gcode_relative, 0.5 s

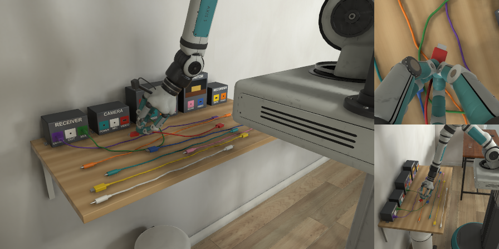R 556 180 990, 34 47 -81, 39 -86 -34, 4, tips 0 -7 146, 0 2 144, 7 10 146, -3 11 145, -9 -4 145. Base. Camera -161 588 1336, 71 -59 -38, -63 -77 1

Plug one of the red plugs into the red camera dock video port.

G91 G1 X14.1 Y-6.2 Z-1.0 A-5.7 B6.7 C-6.0 S49.4
